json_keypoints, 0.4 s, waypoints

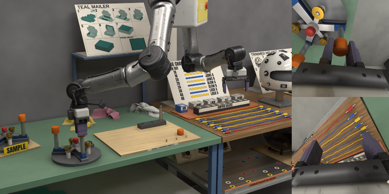R -253 0 222, -4 -4 -100, 96 26 -5, 94. L 304 536 143, -1 0 -100, -64 77 0, 30. Base. Camera -420 1914 672, 30 -92 -25, -95 -30 -2
{"right": {"points": [-247.8, 4.6, 341.4, -308.1, -15.1, 224.7, -198.1, 14.2, 218.5]}, "left": {"points": [304.8, 537.0, 262.5, 287.5, 555.8, 142.6, 319.8, 517.1, 142.5]}, "base": [0.0, 0.0, 0.000]}

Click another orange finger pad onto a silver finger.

{"right": {"points": [-247.0, 4.6, 341.0, -307.3, -15.1, 224.3, -197.3, 14.2, 218.2]}, "left": {"points": [303.5, 537.5, 252.5, 283.2, 561.4, 132.3, 324.0, 511.5, 132.7]}, "base": [0.1, 0.2, 0.000]}
